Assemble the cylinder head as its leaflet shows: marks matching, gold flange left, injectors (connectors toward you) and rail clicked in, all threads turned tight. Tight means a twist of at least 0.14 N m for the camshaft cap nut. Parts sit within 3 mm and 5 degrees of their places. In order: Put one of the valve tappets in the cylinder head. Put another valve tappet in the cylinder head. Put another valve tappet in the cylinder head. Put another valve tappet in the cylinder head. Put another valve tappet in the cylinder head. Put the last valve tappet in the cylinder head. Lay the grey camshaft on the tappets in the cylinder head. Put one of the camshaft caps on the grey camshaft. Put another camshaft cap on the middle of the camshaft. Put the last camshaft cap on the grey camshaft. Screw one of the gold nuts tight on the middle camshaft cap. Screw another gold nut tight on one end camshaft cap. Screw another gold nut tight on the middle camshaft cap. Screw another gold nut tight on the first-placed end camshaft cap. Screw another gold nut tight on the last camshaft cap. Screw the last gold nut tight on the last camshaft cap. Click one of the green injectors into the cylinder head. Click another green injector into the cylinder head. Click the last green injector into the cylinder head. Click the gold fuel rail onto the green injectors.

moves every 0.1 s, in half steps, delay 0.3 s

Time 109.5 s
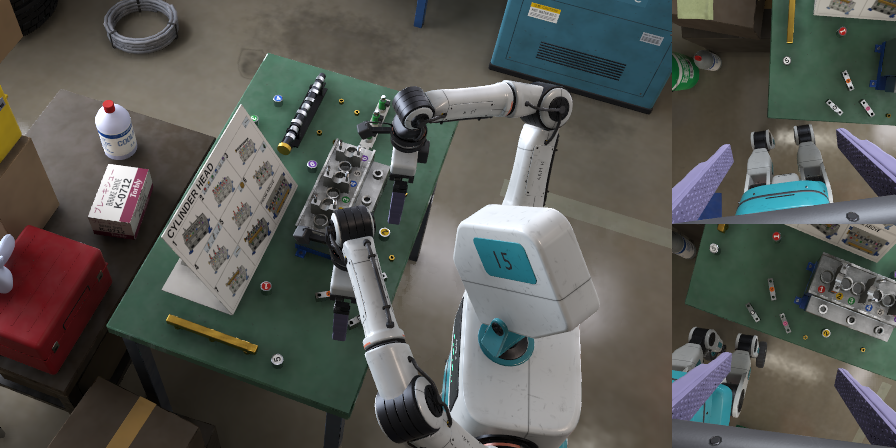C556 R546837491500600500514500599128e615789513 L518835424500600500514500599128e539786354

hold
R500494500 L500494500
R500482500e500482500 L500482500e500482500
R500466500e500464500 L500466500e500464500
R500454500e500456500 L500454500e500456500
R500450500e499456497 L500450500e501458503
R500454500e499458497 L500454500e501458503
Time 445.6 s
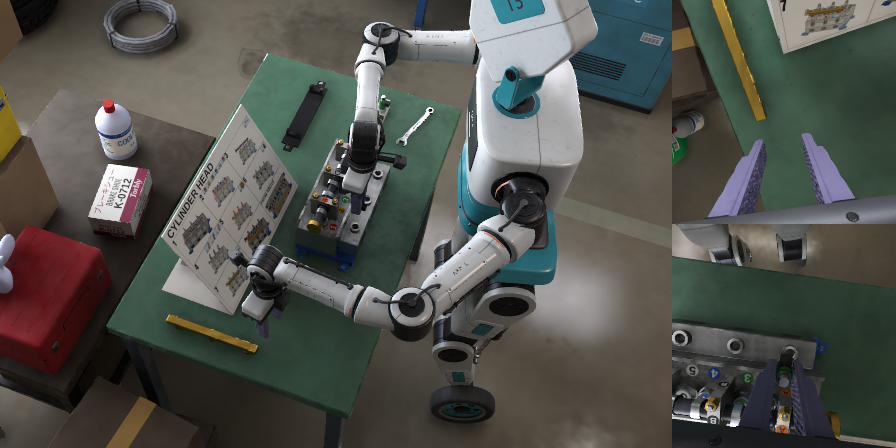C556 R529896519501600501466501406018e539830593 L480905447501600500550499587045e549834419

hold
R500500500
hold
R500502500
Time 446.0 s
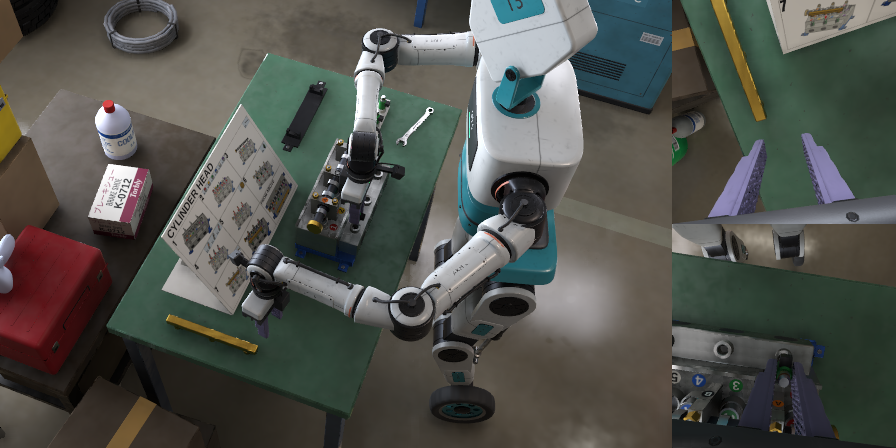C556 R528899518500600500466500406018e539833593 L480905448501600500550499587045e549834419

R500508500
R500514500
R500518500
R500520500
R500522500
R500524500
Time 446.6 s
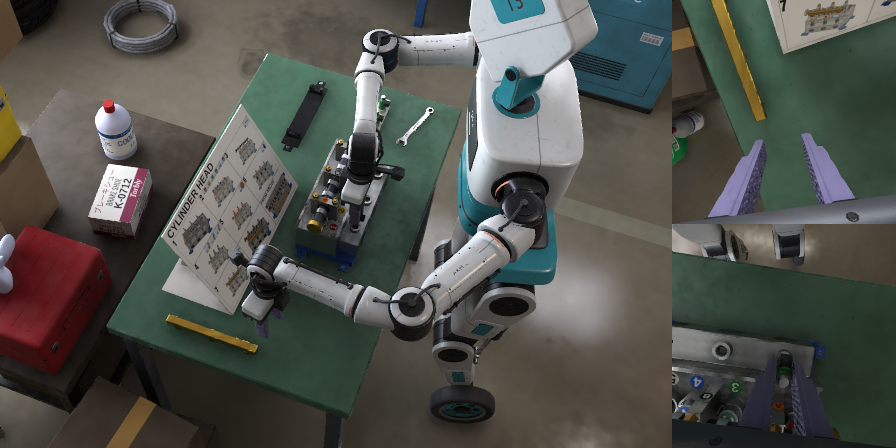C556 R528901518500600500466500406018e540834593 L480905448501600500550499587045e549834419

R500524500
R500520500
R500520500
R500524500500502500500
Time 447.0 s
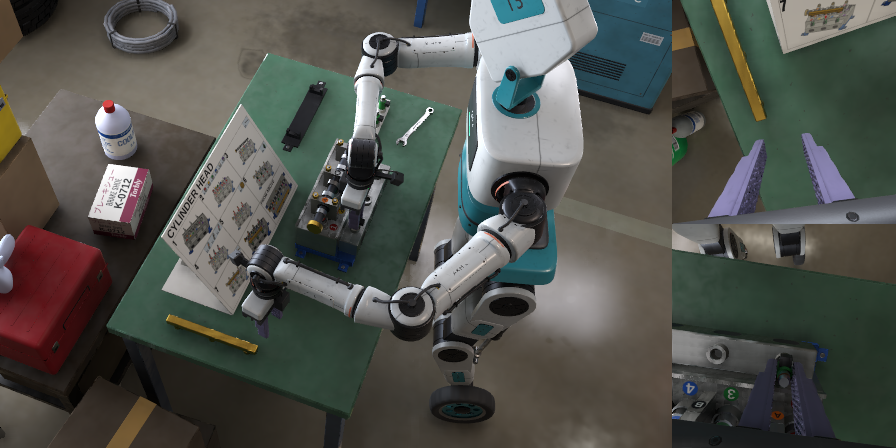C556 R529906519500600500466500406018e540836593 L480905448501600500550499587045e549834419

hold
R500520500
R500508500
R500496500
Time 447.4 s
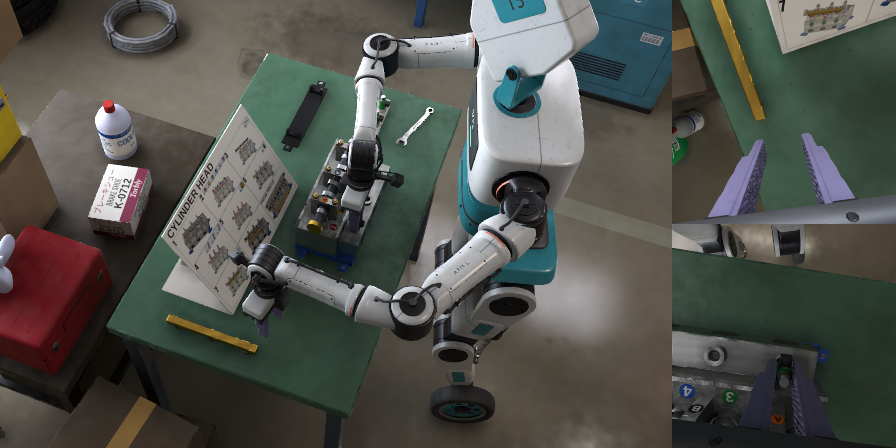C556 R528907519500600500466500406018e540836593 L480905448500600500550499587045e549834419

R500492500
hold
hold
hold
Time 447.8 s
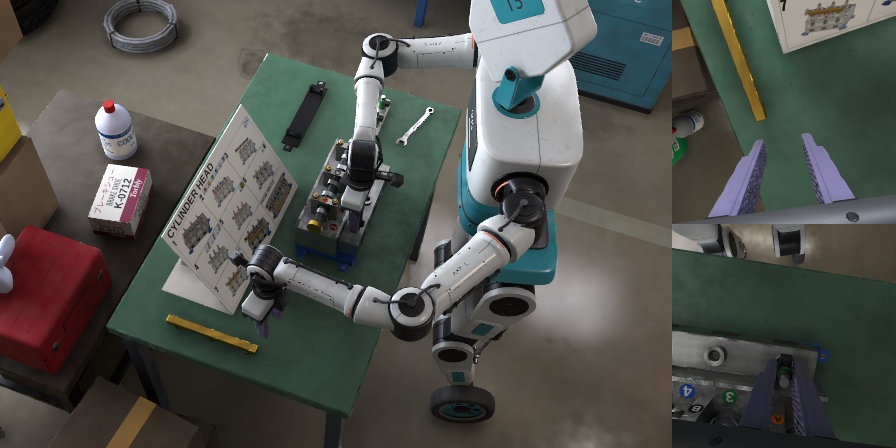C556 R528907519500600500466500406018e540836593 L480905447501600500550499587045e549835419

R498492499500500500516
hold
hold
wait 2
R502502501
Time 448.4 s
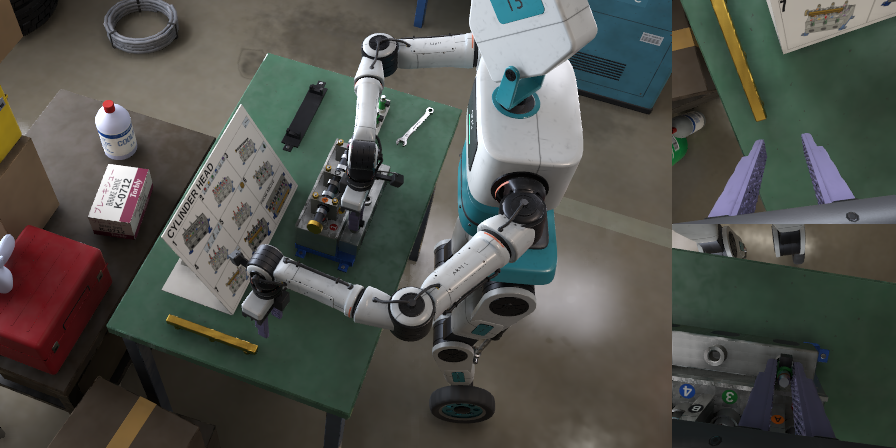C556 R528906518500600500466500406024e540836593 L480905448501600500550499587045e549834419

R502500501
R502488501
R500472500
R500456500
R501446503
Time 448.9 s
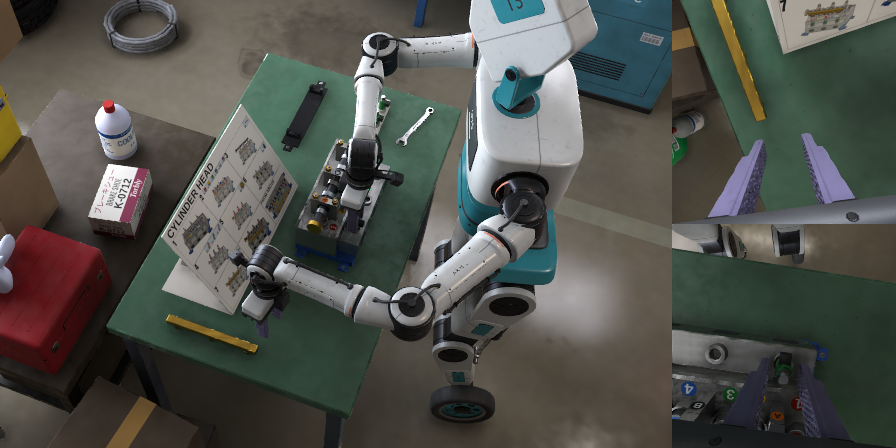C556 R528905519500600500466500406034e540835593 L480905447501600500550499587045e549834419

R503444516
R506450536501502498504
R512456571
R519462603
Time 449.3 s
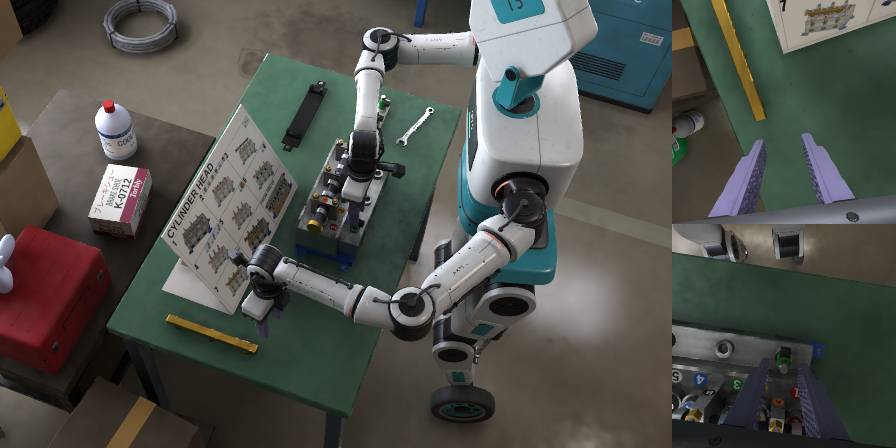C556 R529895519500600500466500406034e539830594 L480905447501600501550499587045e549834419

R522470624
R523482633
R524494635
R524502635
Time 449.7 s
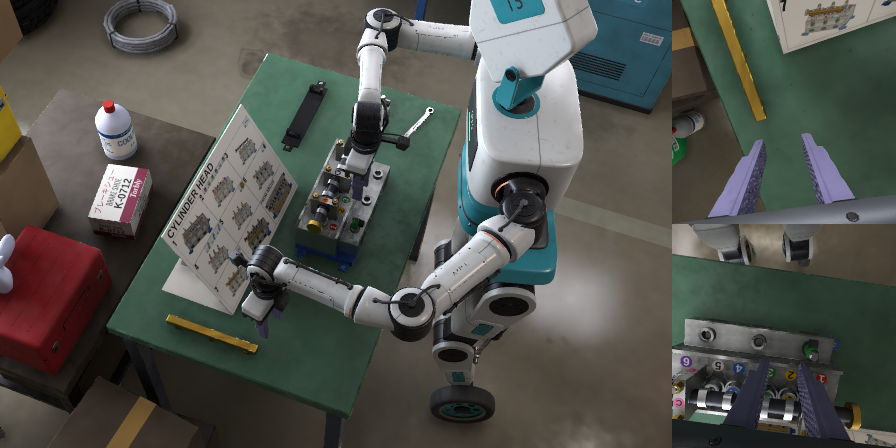C556 R531886536500600500465499406038e543826614 L480905448501600501550499587045e549834419

R524510635
R524518633
R524526633
R523534633
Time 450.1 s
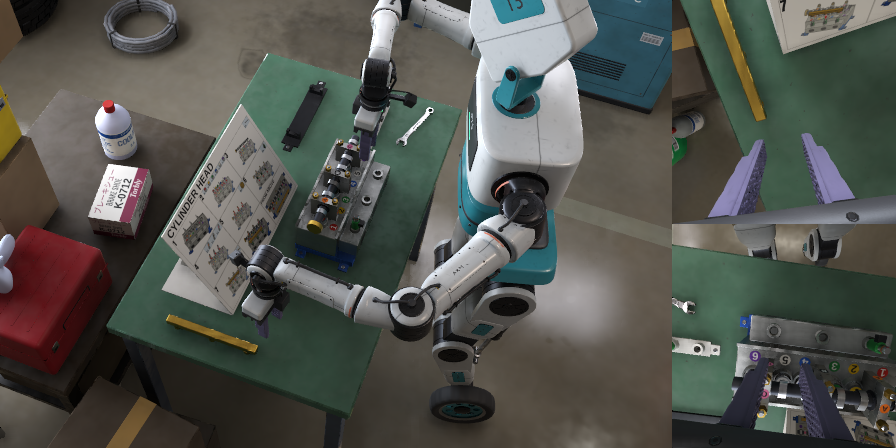C556 R536884566500600499465499406038e558828641 L480905448501600501550499587045e549834419

R522542628
R522550624
R521564615502500501500
R517574601
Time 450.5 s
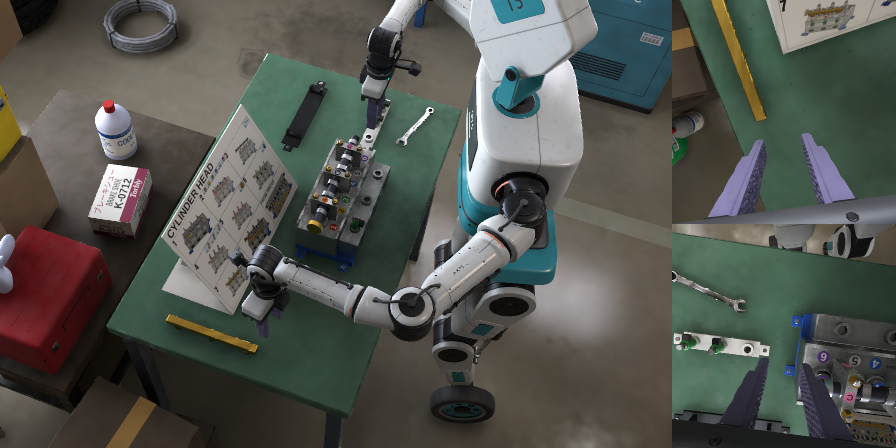C556 R541891594500600499465499406038e583831661 L480905448501600501550499587045e549834419

R512576569
R507570539
R503554516
R500534504
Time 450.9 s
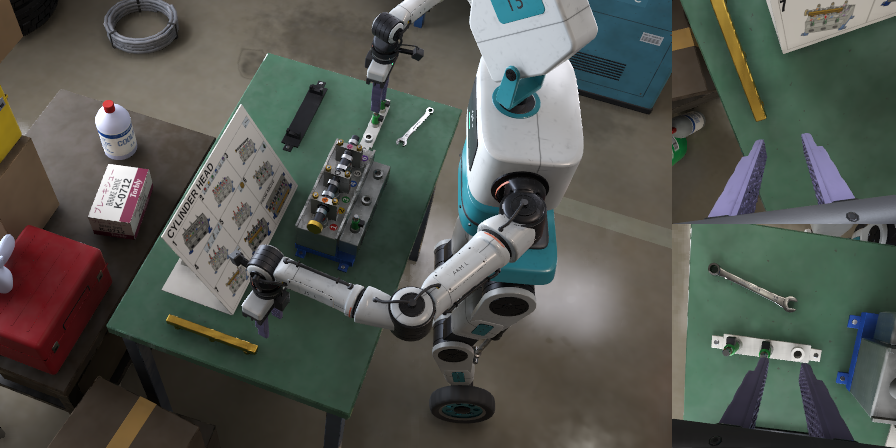C556 R546905618500600499465500406038e603832667 L480905448500600501550499587045e549834419

R500516500
hold
hold
hold
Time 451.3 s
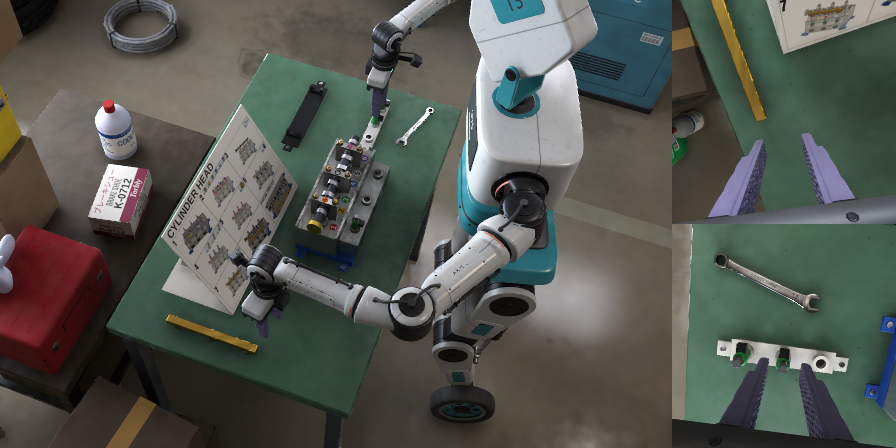C556 R546915621500600500465500406038e604834667 L480905447501600500550499587045e549834419

R495502502
R492506503e492494499
R495514502500498500500
R497520501
R502526501
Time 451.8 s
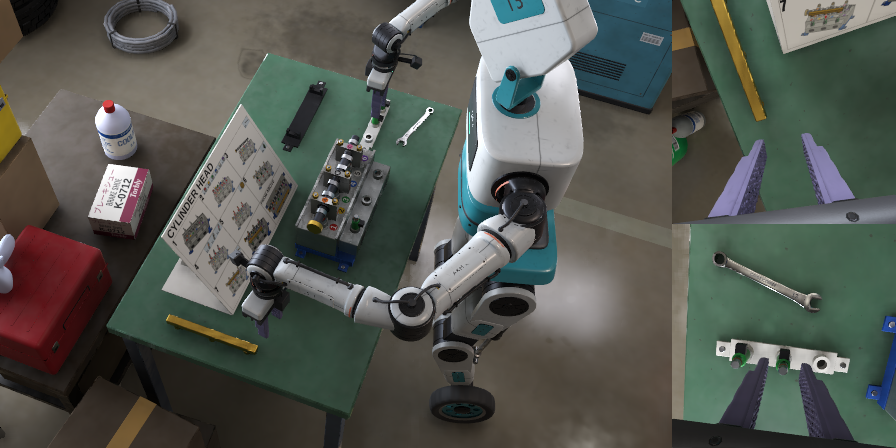C556 R546916621500600500465500406038e603833667 L480905447501600500550499587045e549834419

R500526500
R500524500
R501524498
R500518500
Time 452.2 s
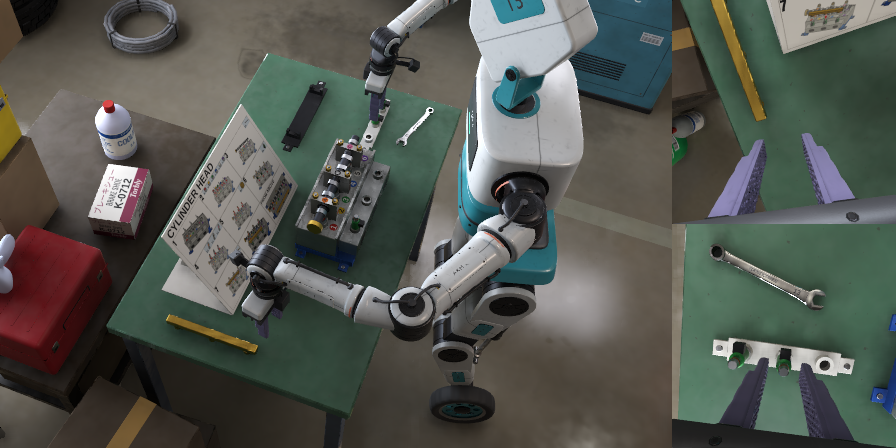C556 R545921622500600500466500406038e602834667 L480905448501600500550499587045e549834419

R500512500
hold
hold
hold
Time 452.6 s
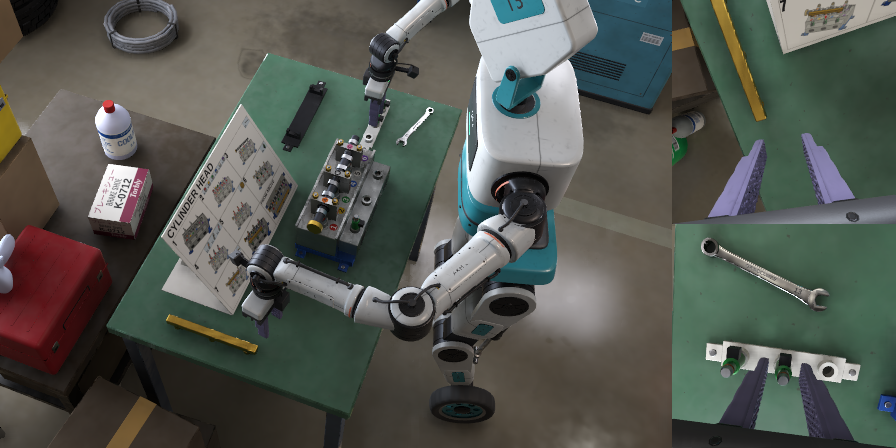C556 R545925622500600500466500406038e601835666 L480905448501600500550499587045e549834419

R499500502500500500462
hold
R500500500
hold
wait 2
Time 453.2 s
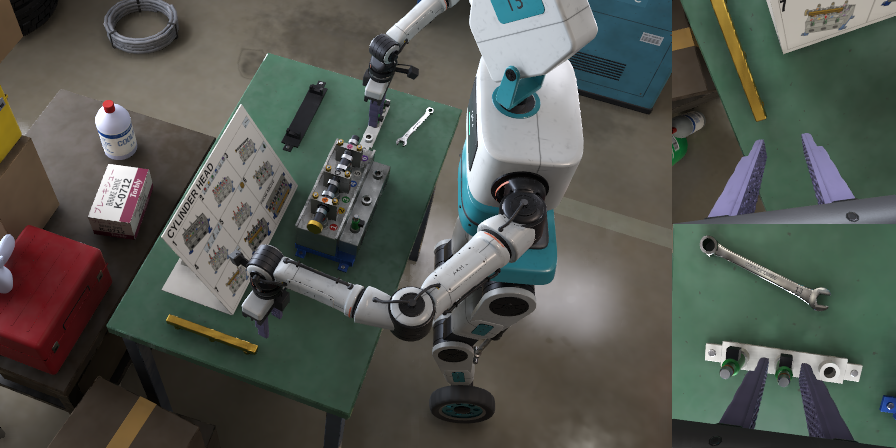C556 R545926622500600500466500406030e601835667 L480905448501600500550499587045e549834419

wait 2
R500486500
R500470500
R499456497
R498446493
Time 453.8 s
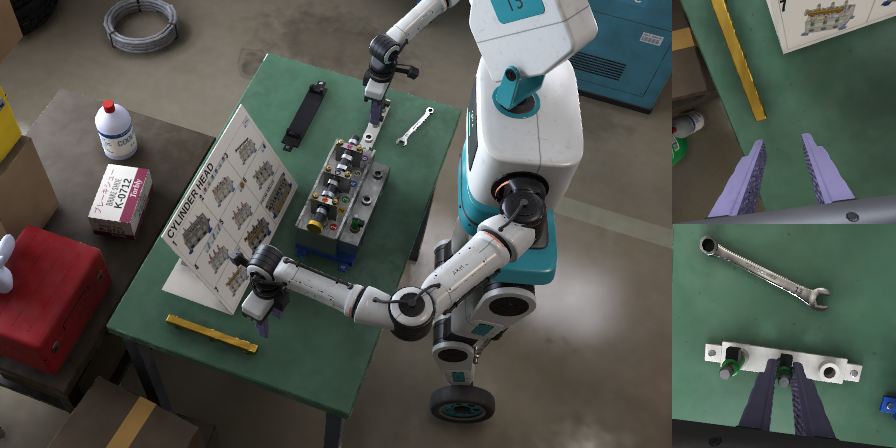C556 R545925622500600500466500406018e601835667 L480905448501600500550499587045e549834419

R496432471
R495426445
R492424420
R489424404
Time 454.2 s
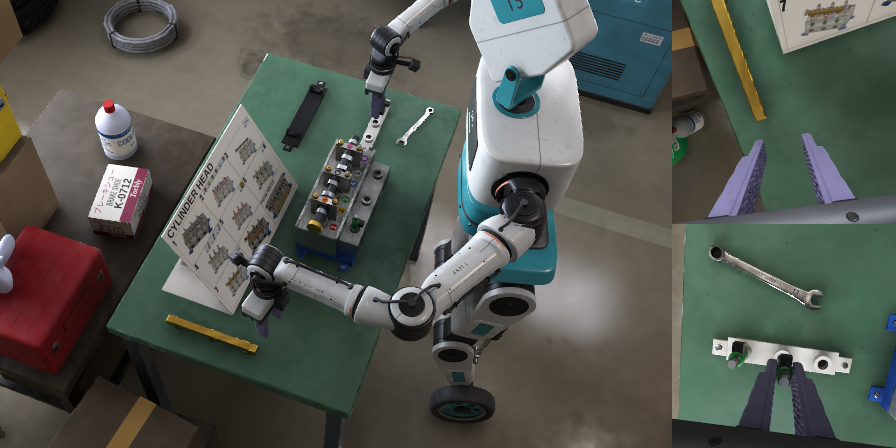C556 R545915620500600500466500406018e602833667 L480905448501600500550499587045e549834419

R487430393e397486461
R487438388e391484448
R488446384e390486435
R488454380e390484418
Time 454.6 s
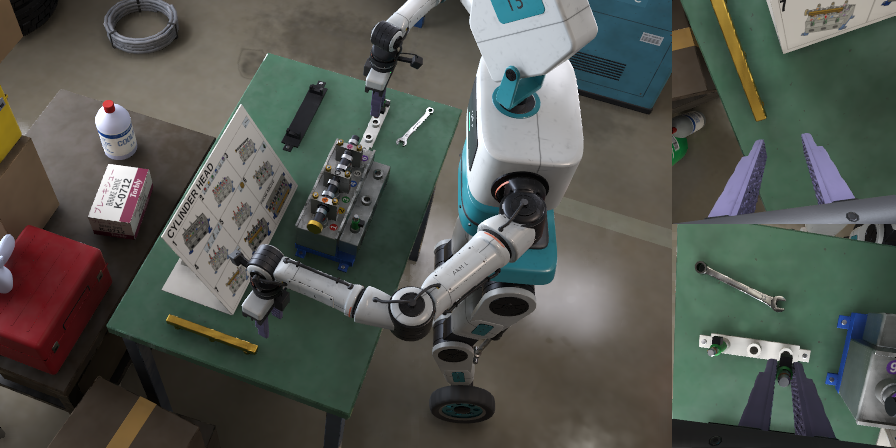C556 R543898602500600500466500406018e584831661 L480905448501600500550499587045e549835419

R487464377e396482407
R485472375
R486488373
R487504377
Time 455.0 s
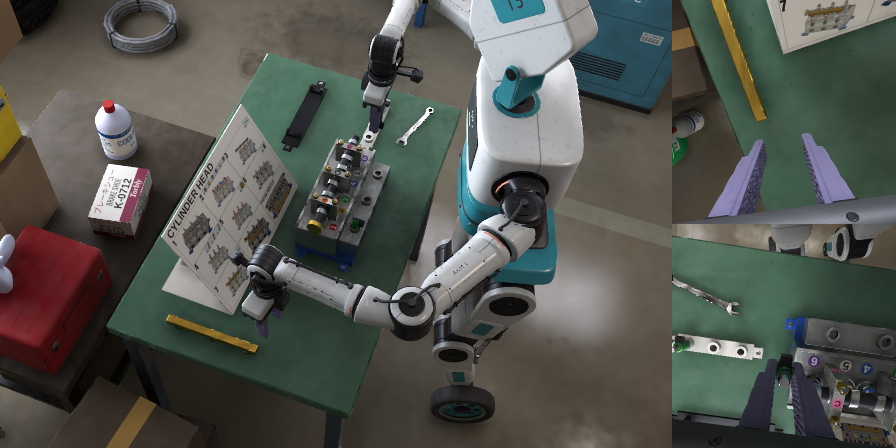C556 R540887576500600501466501406018e560828644 L480905448501600500550499587045e549835419

R488524395
R491540417
R494554448
R495558474
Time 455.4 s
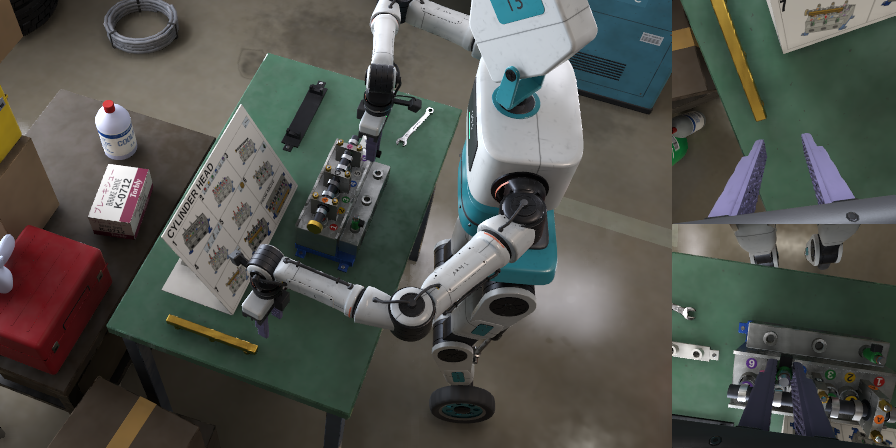C556 R537885549500600501466501406018e545827621 L480905447501600500550499587045e549834419

R497548492
R499532497
R500516500
hold
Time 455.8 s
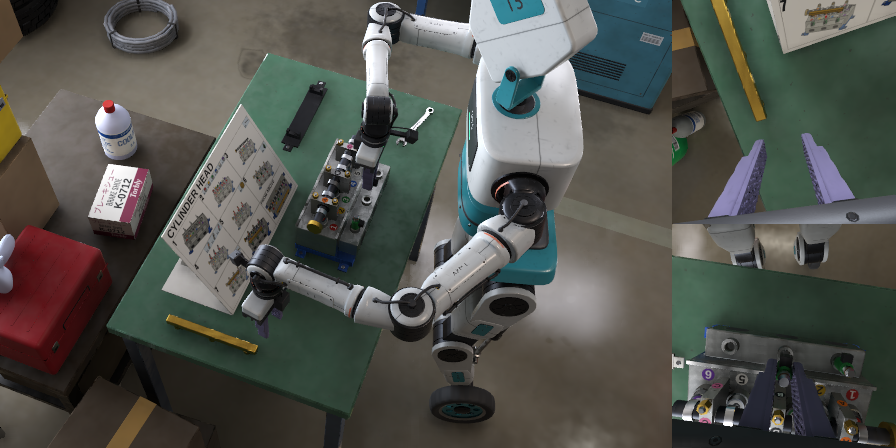C556 R536897539500600500466500406018e543833614 L480905448501600500550499587045e549834419

hold
R501508503
R501514503
R501518503
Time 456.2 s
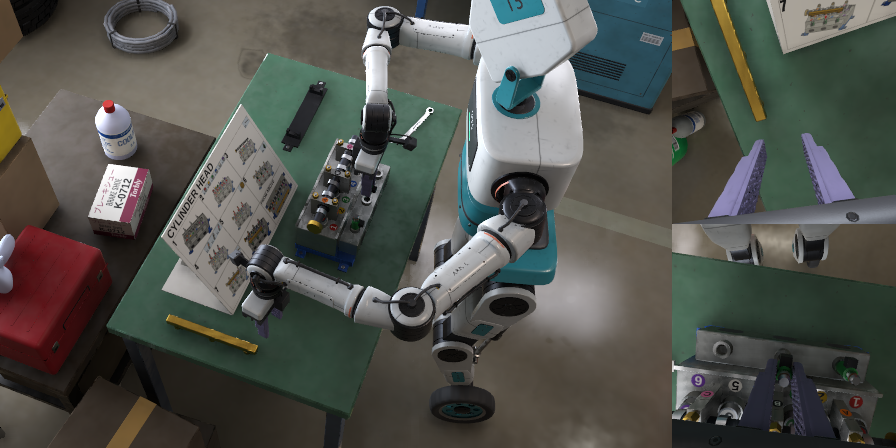C556 R536899539500600500466500406018e543834614 L480905448501600500550499587045e549834419

R499522502
R499524502
R500522500
R500522500
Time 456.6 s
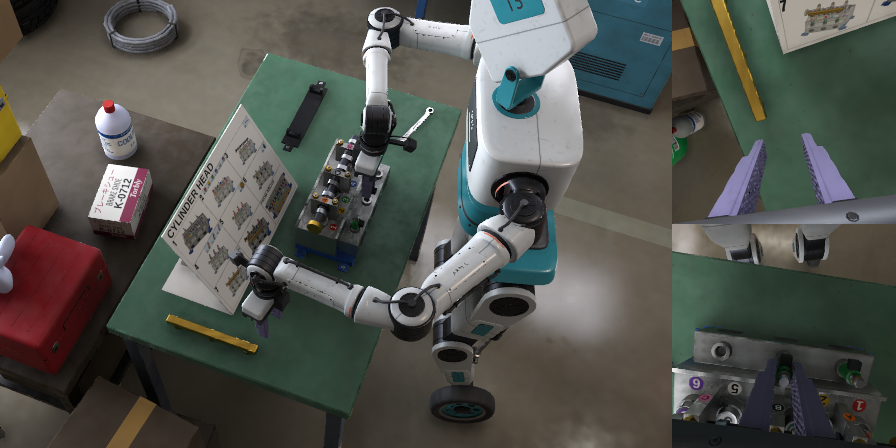C556 R536902540500600500466500406018e543836615 L480905448501600500550499587045e549835419

R500522500
R500518500
R500520500
R502522501
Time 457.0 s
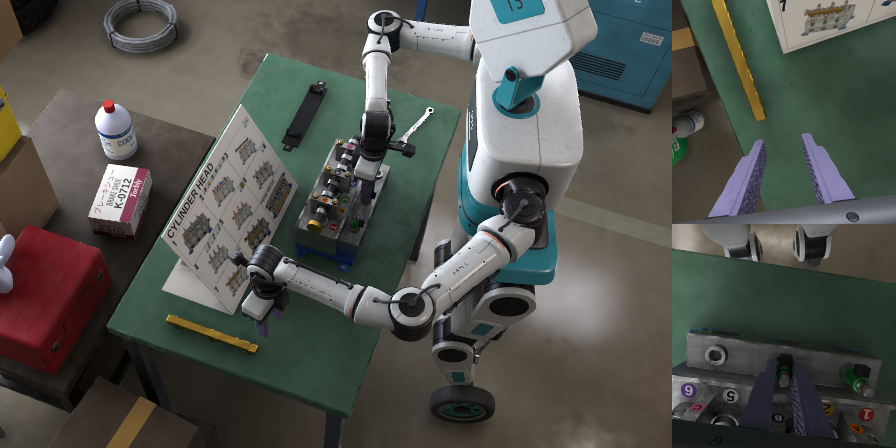C556 R536907540500600500466500406018e544838615 L480905447500600500550499587045e549834419

R502520501
R502508501
R502496501
R502492501
hold
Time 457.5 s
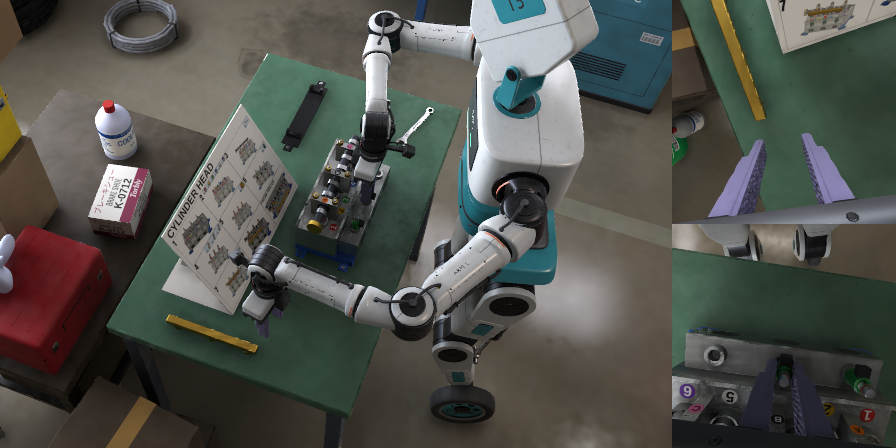C556 R536907540500600500466500406018e544838615 L480905447500600500550499587045e549835419

hold
hold
R500492500500500500516
hold
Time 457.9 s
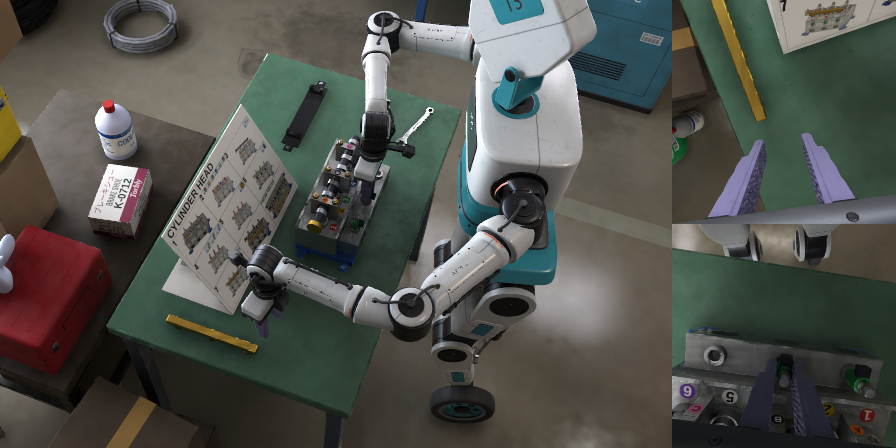C556 R536907540500600500466500406018e544838615 L480905447501600501550499587045e549835419

hold
hold
hold
hold
R500500500
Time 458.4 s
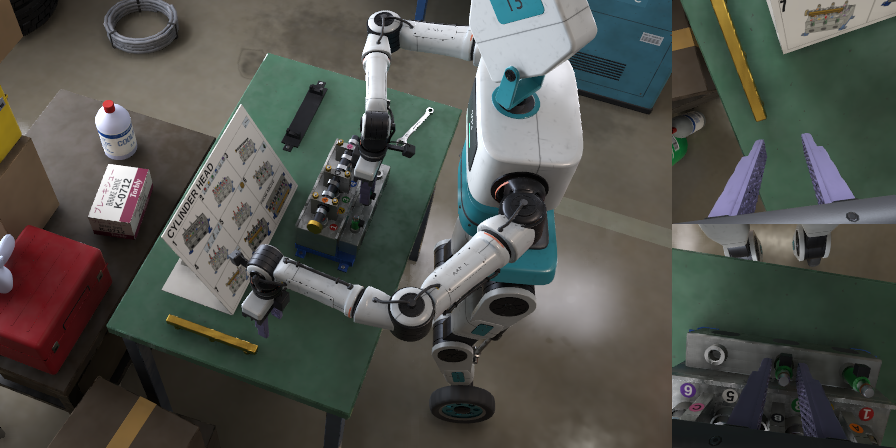C556 R536906540500600500466500406034e544837615 L480905448500600500550499587045e549834419

R502488501
R500472500
R500458500
R500450500500498500500
R501442503503490499500
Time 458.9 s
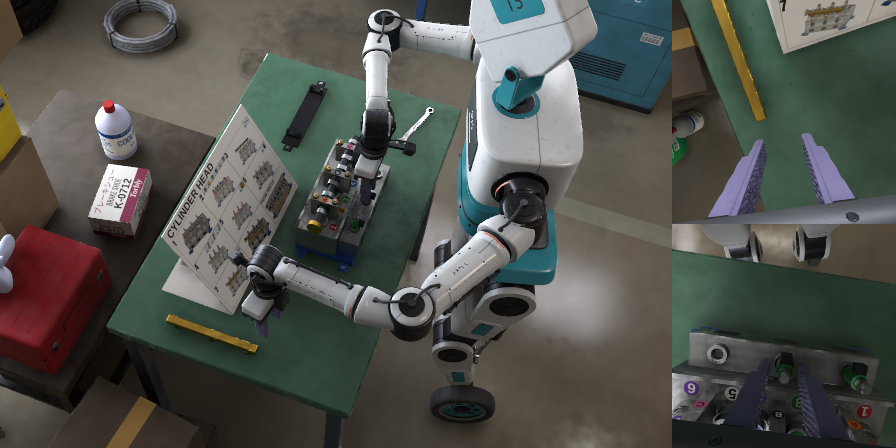C556 R536903540500600500466500406034e543836615 L480905447501600500550499587045e549834419

R500436504501478498504
R500436511500454500500
R500442522500430500500
R502454533500414500500
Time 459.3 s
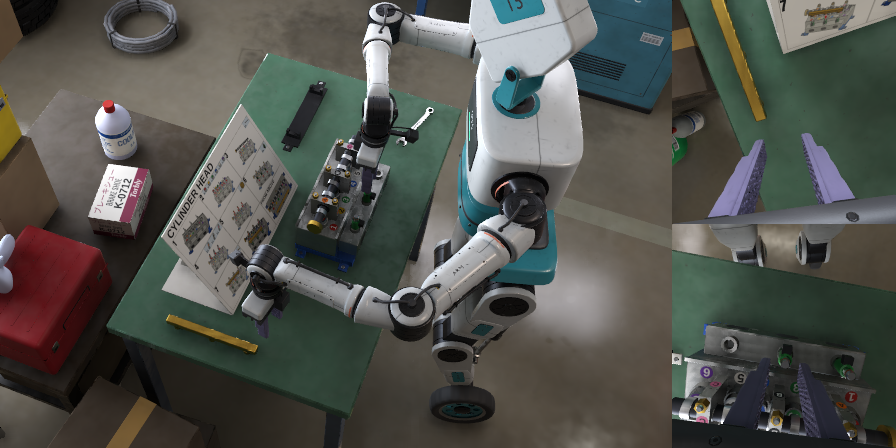C556 R536890540500600500474500403034e543830615 L480905447501600501550499587045e549834419

R503468542500408500500
R504482551500406500500
R505492555500408500500
R505500560501408498500
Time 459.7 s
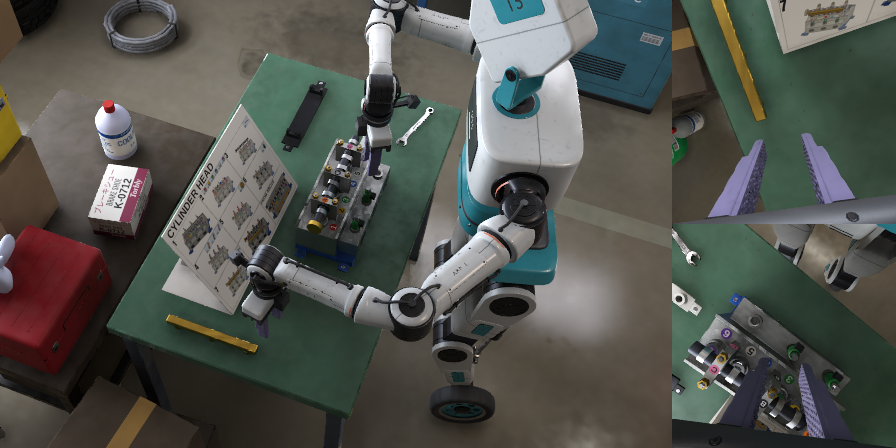C556 R537879548499600500542500409038e545825621 L480905448501600501550499587045e549835419

R504504562503408499500
R504510562502410501500
R504514563500412500500e540508553
R505516566501412498500
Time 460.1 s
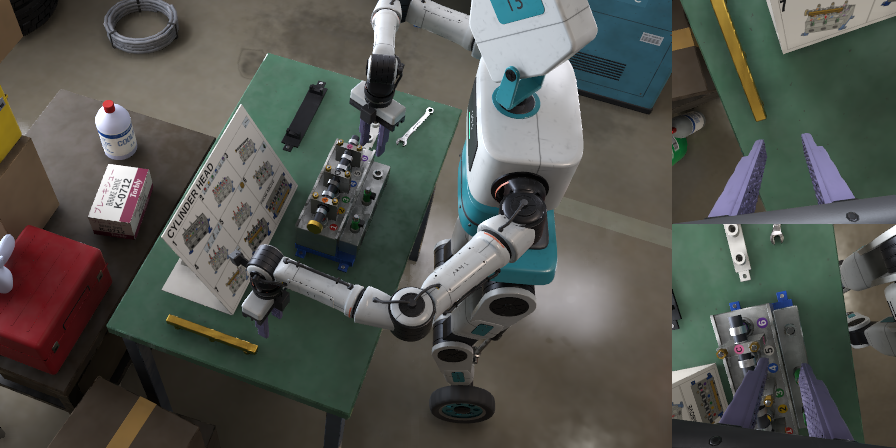C556 R538879560500600500586500449038e551827632 L480905448501600501550499587045e549835419

R506520564500410500500
R506522562500410500500
R504524562502412501500
R504526562502410501500
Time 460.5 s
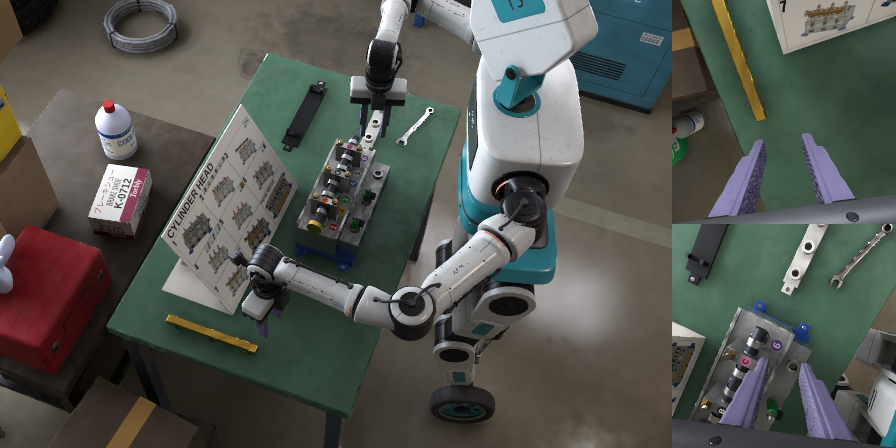C556 R539883576499600499597501522038e561830645 L480905448500600501550499587045e549834419

R504528557500410500500
R504532553501410498500
R504534551502408501500
R503538542502410501500
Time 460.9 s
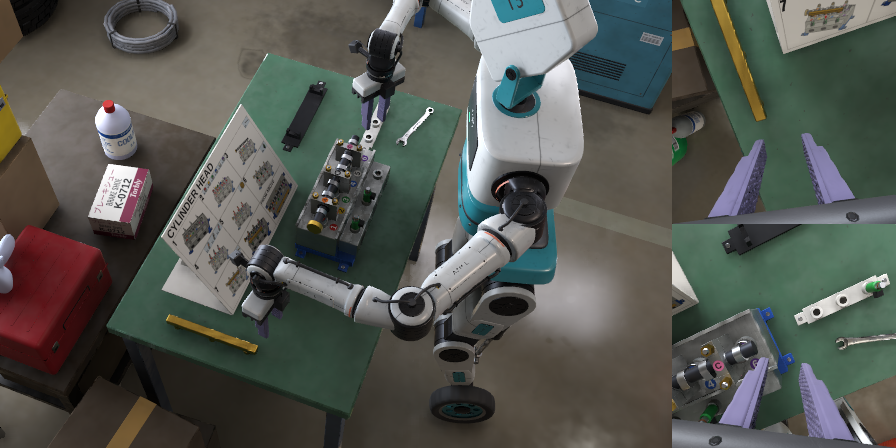C556 R540889588500600499562501578038e573833654 L480905448501600501550499587045e549834419

R502542533502416501500
R502544522500432500500
R501542513500448500500
R500534506500468500500
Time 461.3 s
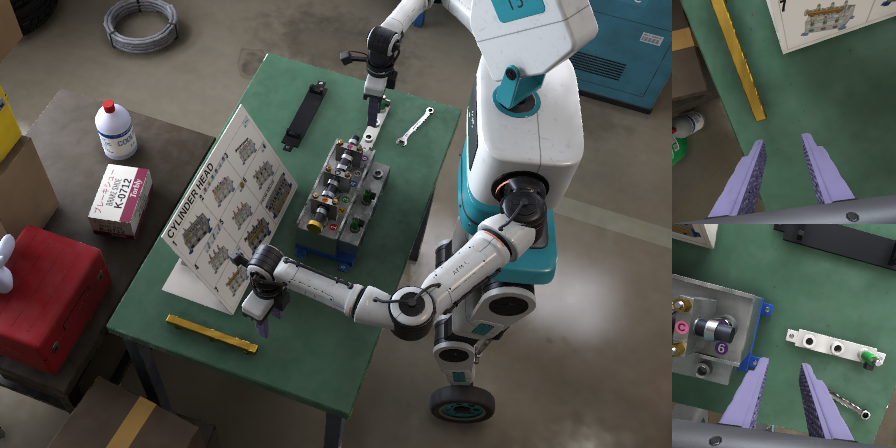C556 R541897596500600499509501600038e581836659 L480905448500600501550499587045e549834419

R499524502500486500500
R500512500
Re499492502
hold
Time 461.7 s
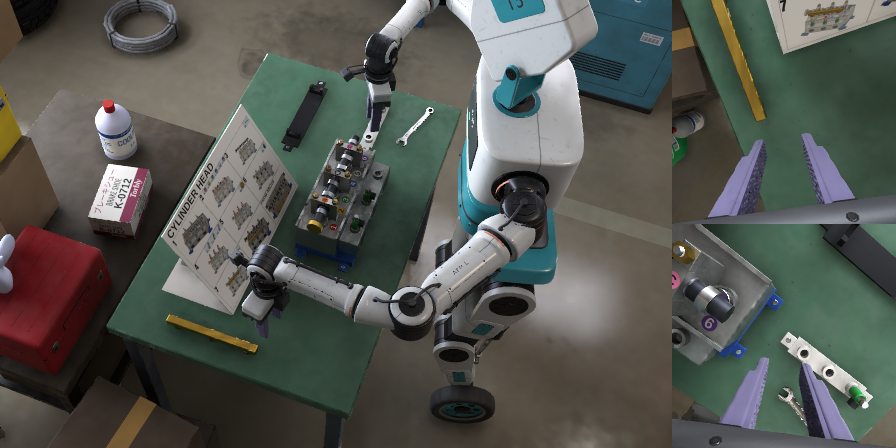C556 R541904598501600499482501598038e584838660 L480905447501600501550499587045e549834419

hold
B500500499
B500500490
B500500473
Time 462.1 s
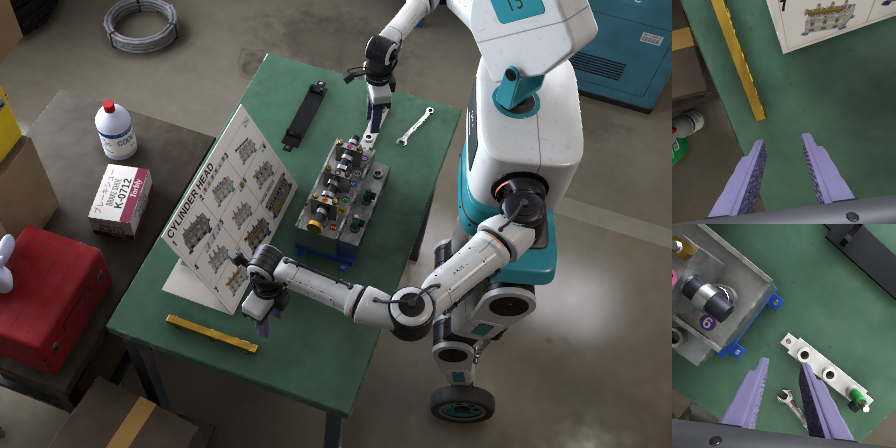C556 R541905598500600499482501598038e584837660 L480905448501600500550499587045e549834419

R501500503 L499500504 B500500456
B500500444
B500500439
R500500500 L500500500 B500500442
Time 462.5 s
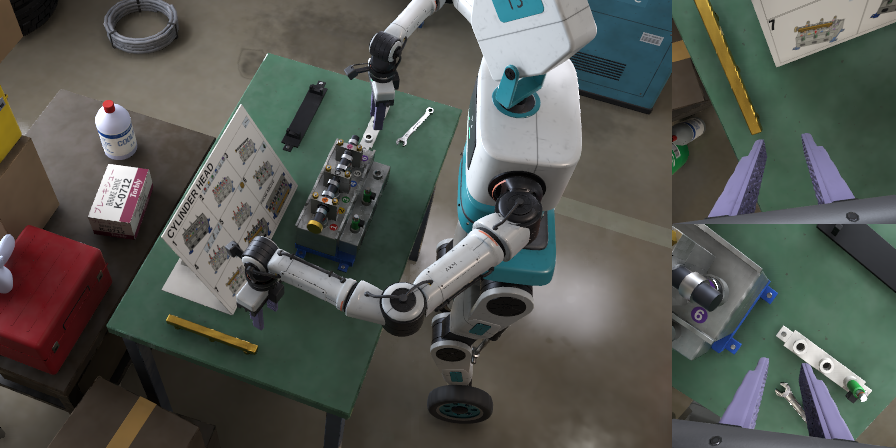C556 R548905606500600499492501600038e593837663 L472905462501600501558499581045e541834425

B500500453
B500500469
L499500497 B500500487
R499500497 L500500496
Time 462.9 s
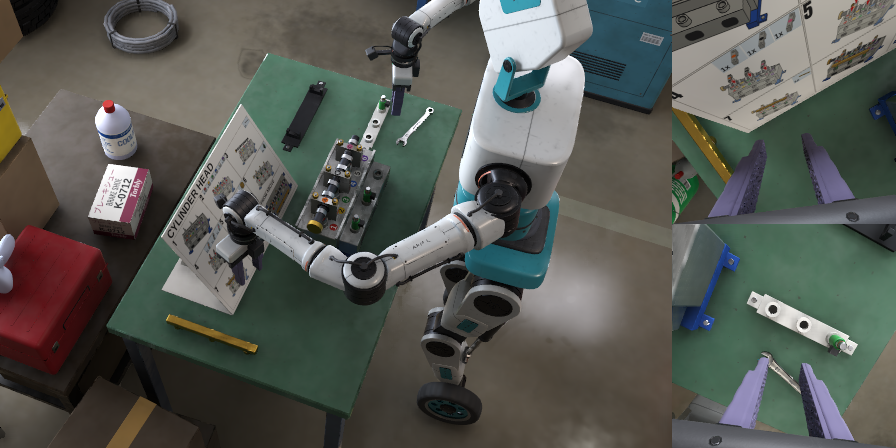C556 R561905618500600499508501600038e617837667 L464905488501600500570499571045e524834441

hold
hold
hold
R495502507500506500500
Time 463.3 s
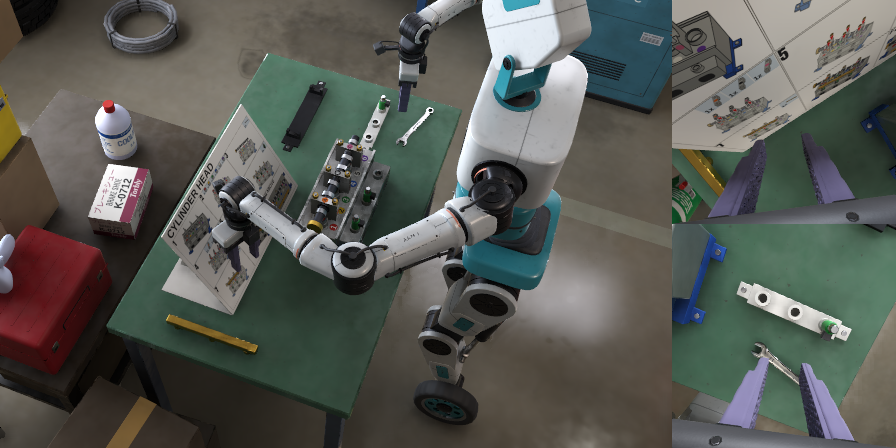C556 R562905618500600499509501600038e620837667 L463905489501600500571499570045e523834443

R489504517502510501500
R478510536502516501500
R469516554500520500500
R464522561500522500500
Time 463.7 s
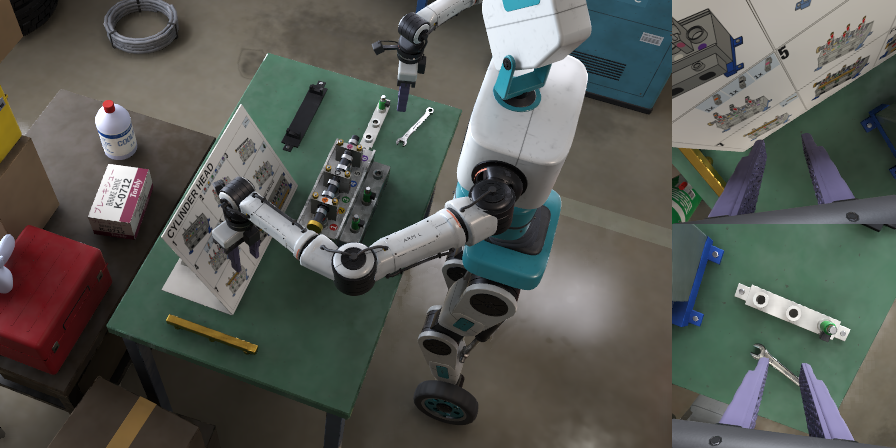C556 R561905620500600500513500599038e620837667 L463905489501600500571499570045e523834443

R465524559500522500500
R475526544500518500500
R484528526502512501500
R492526510502506501500
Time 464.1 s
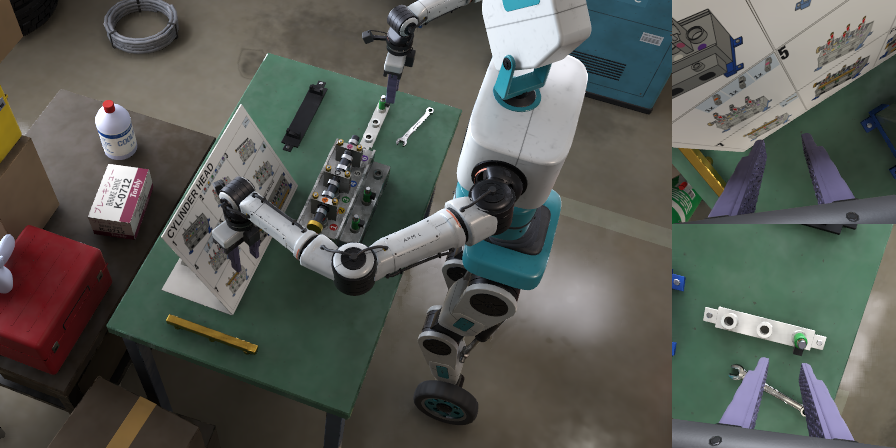C556 R553910633501600499530500595038e620838667 L463905489501600500571499570045e523834443

R499520504
R500510500
hold
hold
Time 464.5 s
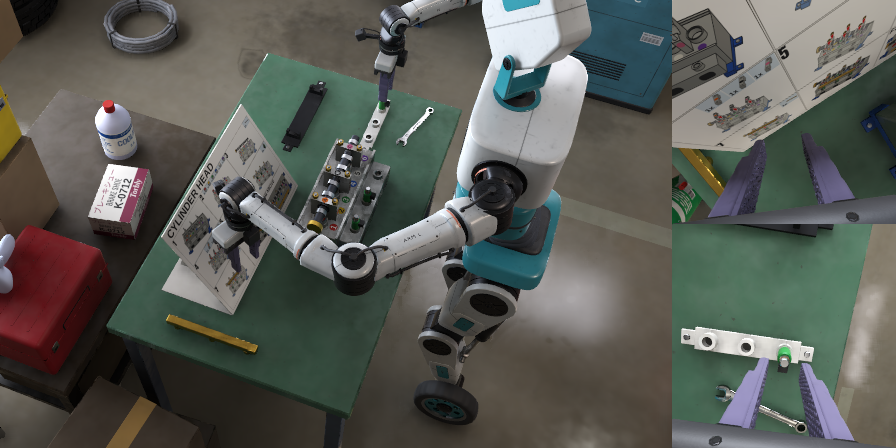C556 R552915635501600500534500594038e619840666 L463905489501600500571499570045e523834443

hold
R495502502500502500500
R492506503
R495514502500502500500
R498522499
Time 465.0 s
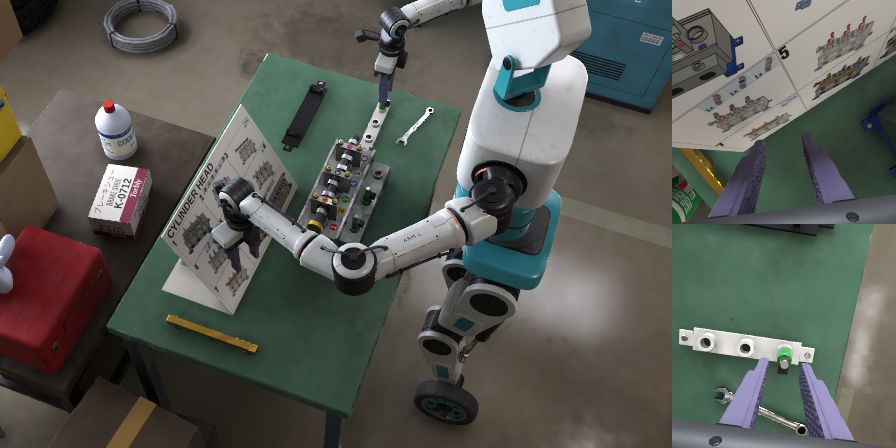C556 R551916636500600500534500594038e619840666 L463905489501600500571499570045e523834443

R500526500
R500526500
R500526500
R500526500
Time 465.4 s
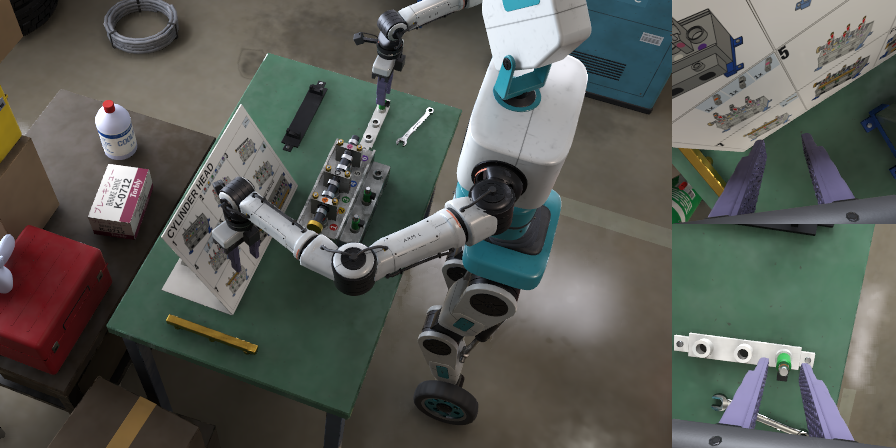C556 R550920636500600500535500594038e618842666 L463905489501600500571499570045e523834443

R500518500
R500510500
R500506500
hold
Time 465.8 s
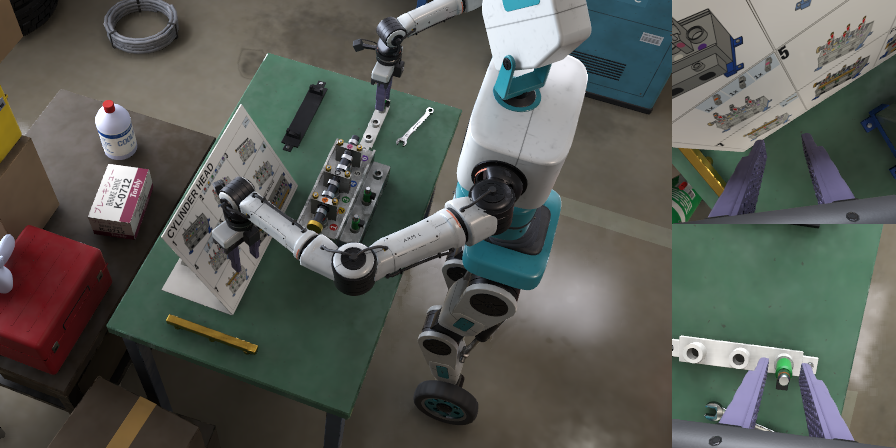C556 R550925636501600500535500594038e618843665 L463905489501600500571499570045e523834443

hold
R500498500499500502462
hold
R500500500
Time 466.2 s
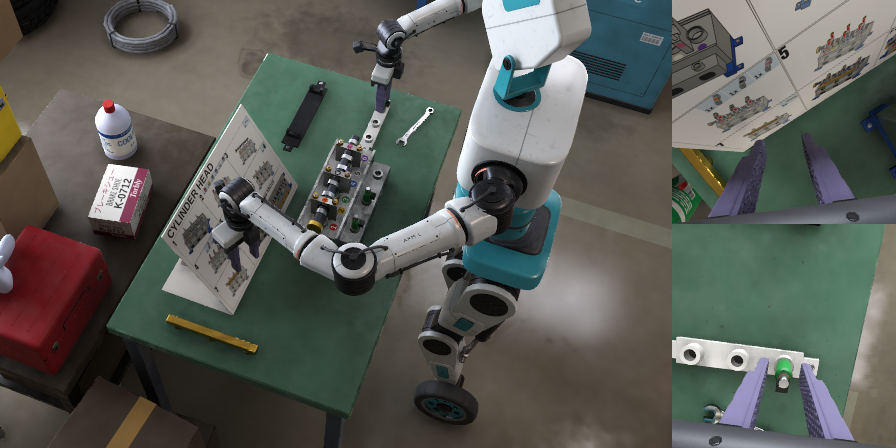C556 R550926636500600500535500594038e618844665 L463905489501600500571499570045e523834443

hold
hold
hold
hold
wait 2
